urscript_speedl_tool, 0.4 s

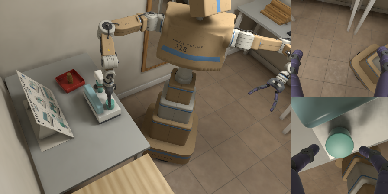R -132 1185 958, 0 100 0, -10 0 100, 70, tips 0 -44 146, 0 43 147. L 741 1050 894, -54 73 -42, -68 -9 73, 126, tips 0 75 146, 0 -74 147. Base. Camera 1320, 6 76 64, 100 -7 0

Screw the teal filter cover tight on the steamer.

speedl(in_tool([-0.027, 0.026, -0.109, 0.14, 0.33, -0.51]), a=5) # right
rq_move(113) # right
set_thumb([0.000, 0.000, 0.000]) # right
set_index([0.000, 0.000, 0.000]) # right
speedl(in_tool([0.000, 0.000, 0.000, 0.00, 0.00, 0.00]), a=5) # left
rq_move(0) # left
set_thumb([0.000, 0.000, 0.000]) # left
set_index([0.000, 0.000, 0.000]) # left
set_base([0.000, 0.000, 0.000])
